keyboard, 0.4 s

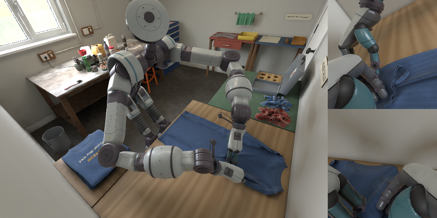R 292 767 401, 32 85 42, 80 -1 -60, 20, tips 21 38 154, 30 78 154, 6 78 155. L 309 776 500, -2 100 -5, 26 5 97, 25, tips 22 -39 151, 30 -83 153, 6 -86 154. Base. Camera 797, -5 63 77, 100 8 0

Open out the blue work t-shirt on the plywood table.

R> z2 thumb 0 0 -1 L> d2 w5 x12 thumb 0 -3 0 index 0 4 0 middle 0 4 0
